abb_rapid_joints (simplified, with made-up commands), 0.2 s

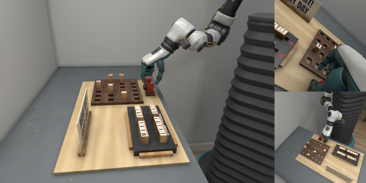R joints -8 18 106 -11 -73 52, 386 -391 87, 0 -1 -100, 71 -70 1, 17, tips 15 25 124, 15 69 125, 6 44 74, -10 40 66, -21 39 59. Torso joints 448. Base. Camera 968 -13 387, -71 -54 -45, -62 79 3
MoveAbsJ [-8.0,18.4,105.6,-11.0,-72.9,52.2], v10, fine, tool0;
g_MoveTo 16.8;
Set_thumb [15.2,24.5,124.3];
Set_index [15.5,69.1,125.1];
Set_middle [6.2,43.6,74.0];
Set_ring [-9.6,40.3,65.9];
Set_little [-21.5,39.0,59.3];
Set_torso [447.7];
Set_base [0.0,0.0,0.0];

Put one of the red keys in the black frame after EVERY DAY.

MoveAbsJ [-13.0,24.0,108.3,-7.0,-71.6,56.0], v150, fine, tool0;
Set_thumb [15.3,23.9,124.0];
Set_index [15.4,69.2,125.0];
Set_middle [6.1,43.9,74.1];
Set_ring [-9.7,40.4,65.9];
Set_little [-21.5,39.4,59.1];
Set_base [0.0,0.1,0.0];
